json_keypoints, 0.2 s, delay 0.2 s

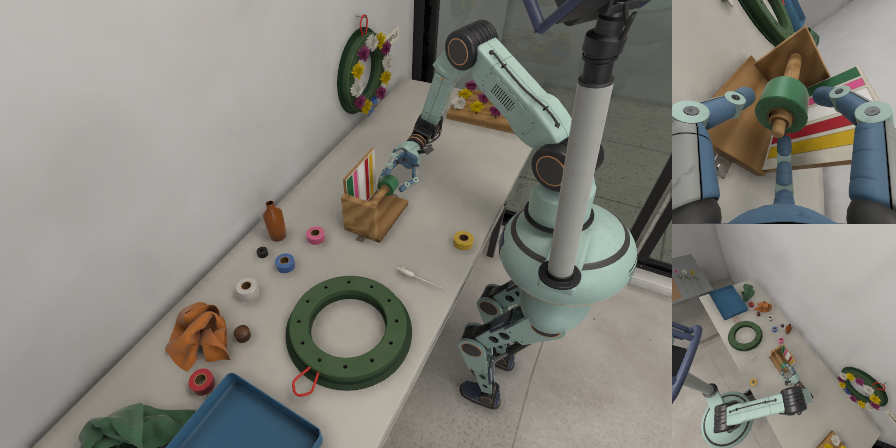R 425 50 948, 5 97 -23, 90 6 43, 66, tips 0 -41 146, 36 20 147, -36 21 147. Base. Camera -64 995 1805, 44 -57 -69, -84 -53 -9
{"arm": {"points": [418.9, -66.8, 976.2, 385.8, 47.3, 929.9, 463.4, 52.3, 966.9], "thumb": [0.0, -40.9, 146.5], "index": [35.6, 20.5, 146.6], "middle": [-35.5, 21.0, 146.7]}, "base": [0.0, 0.0, 0.000]}

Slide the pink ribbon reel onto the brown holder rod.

{"arm": {"points": [426.4, -136.8, 1000.9, 389.2, -27.1, 944.0, 475.0, -18.4, 984.1], "thumb": [0.0, -45.9, 146.5], "index": [39.6, 22.5, 146.6], "middle": [-39.5, 22.9, 146.7]}, "base": [0.1, -0.1, 0.000]}
